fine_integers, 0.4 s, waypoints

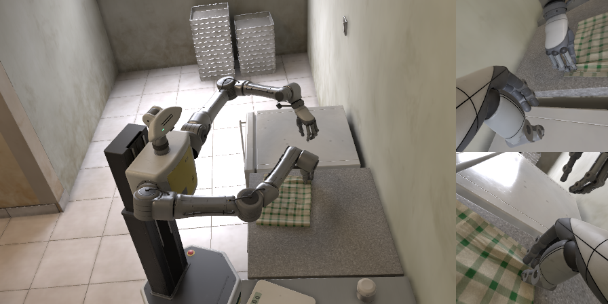R 584 312 20, 0 0 -100, -14 99 0, 9, tips 16 38 135, 25 63 136, 7 63 135, -11 63 131. L 540 517 118, 7 -5 -100, -80 59 -8, 32, tips 15 -26 134, 25 -75 135, 6 -75 135, -11 -75 131. Camera 874 -1116 1367, -33 71 -62, 93 34 -11
58362,31171,1994,-2270,31306,21,913,1636,3768,13485,2495,6283,13623,660,6320,13547,-1116,6294,13148,54028,51724,11808,-13999,27710,-1177,3230,1461,-2647,13403,2519,-7504,13542,631,-7489,13544,-1119,-7512,13131

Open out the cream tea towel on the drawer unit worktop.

58388,31100,1652,-2270,31322,-4,46,1742,4146,13460,2507,5285,13543,668,5449,13566,-1115,5416,13155,54079,51717,11791,-13999,27713,-1173,3228,1466,-2633,13405,2443,-7490,13471,630,-7501,13549,-1121,-7515,13135
